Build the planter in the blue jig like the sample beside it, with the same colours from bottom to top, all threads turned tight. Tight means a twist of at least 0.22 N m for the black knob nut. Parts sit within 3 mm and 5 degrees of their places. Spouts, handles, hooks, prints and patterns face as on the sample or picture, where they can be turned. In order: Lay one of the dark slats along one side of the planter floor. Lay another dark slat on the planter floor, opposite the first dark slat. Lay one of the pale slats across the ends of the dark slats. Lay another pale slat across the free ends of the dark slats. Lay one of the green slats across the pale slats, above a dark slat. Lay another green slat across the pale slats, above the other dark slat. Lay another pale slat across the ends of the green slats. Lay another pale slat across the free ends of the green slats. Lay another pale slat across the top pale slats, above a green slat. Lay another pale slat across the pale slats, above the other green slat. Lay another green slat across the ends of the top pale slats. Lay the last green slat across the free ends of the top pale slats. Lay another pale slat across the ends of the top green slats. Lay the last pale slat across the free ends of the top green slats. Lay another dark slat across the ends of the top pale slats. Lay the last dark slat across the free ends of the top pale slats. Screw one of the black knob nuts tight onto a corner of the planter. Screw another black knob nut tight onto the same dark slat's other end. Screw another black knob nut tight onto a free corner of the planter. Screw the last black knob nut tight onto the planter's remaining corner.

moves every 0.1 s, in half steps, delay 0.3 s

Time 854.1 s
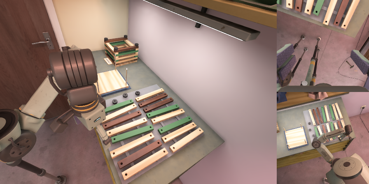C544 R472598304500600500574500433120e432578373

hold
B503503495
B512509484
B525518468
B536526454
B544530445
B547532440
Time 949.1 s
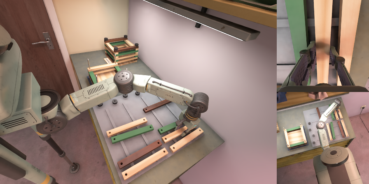C544 R575657344500600500546500411029e491603377

R458440552500520500500e460464545
R444448569499526502500e448466559
R438454574499528502500e441472564
R436458575499530502500e437478562
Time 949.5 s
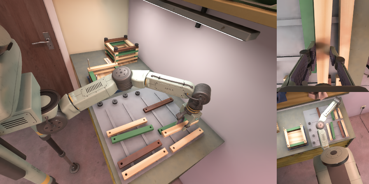C544 R570645350501600500539500408029e486597381

R436458578502532501500e435482558
R436458578502532501500e437484552
R437458576499530502500e438484545
R437458576499530502500e436486542
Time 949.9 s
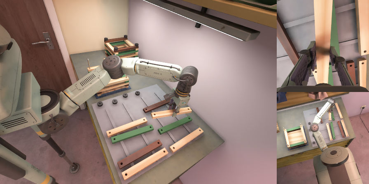C544 R557635366501600500518500402029e472592395

R436458578501530503500e434488538
R436458575501530503500e437490533
R437458576499530502500e440492529
R437460576500530500500e442494526
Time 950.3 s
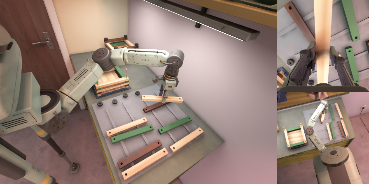C544 R543626383501600500495500400029e458589404

R436462578502530501500e441494523
R434466581502530501500e442496522
R434472581499530502500e441500520
R434482581499530502500
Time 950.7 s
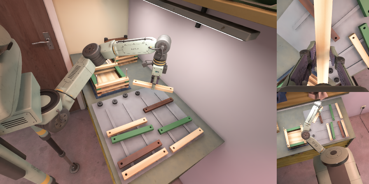C544 R530618399501600500473500404029e445587410

R433488583502530501500
R431496581502530501500e443510517
R432502580500530500500e441508513
R430504583500530500500e436494505
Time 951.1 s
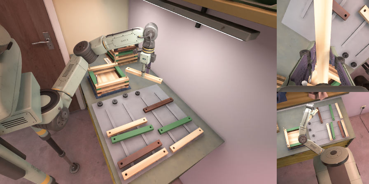C544 R515613417500600500452500412029e432589415

R433506583502530501500e443494503
R433504583502530501500e449504504
R432506584500530500500e457514507
R432506584500530500500e463508504
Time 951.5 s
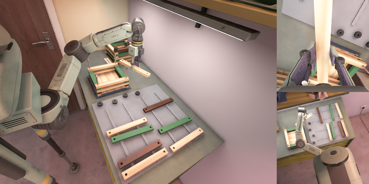C544 R500614435500600500433500425029e419589417

R436504578502530501500e465492496
R445502564502524501500e471488493
R456502552502520501500e481496497
R471502536502514501500
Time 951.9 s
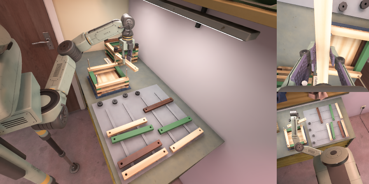C544 R486615452500600499419500442029e411590418

R483502522500508500500
R492500509
hold
R500498500502500501500
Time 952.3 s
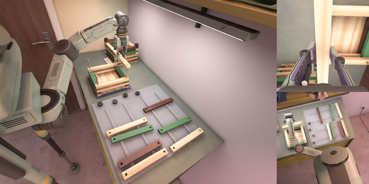C544 R479615461500600500413500451029e408590417

hold
R501502498
R501508498
R502512501
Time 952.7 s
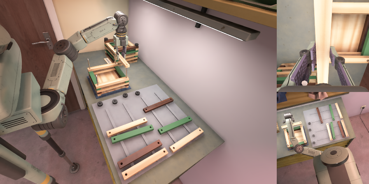C544 R478615461500600500413500452029e408590417

R502518501
R500522500
R500532500
R500542500e485518504
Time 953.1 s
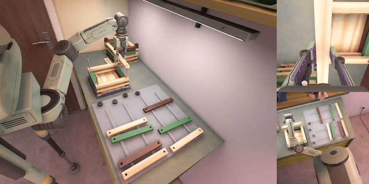C544 R478618461500600500413500451029e407592418

R500558500e479524506
R498568499e478530507
R500562500
R500550500
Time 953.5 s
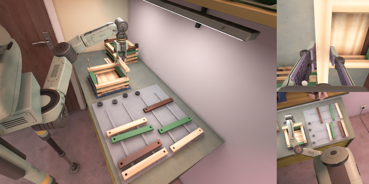C544 R478627461499600500413500451029e404596419

R500534500
R500520500
R500508500
hold
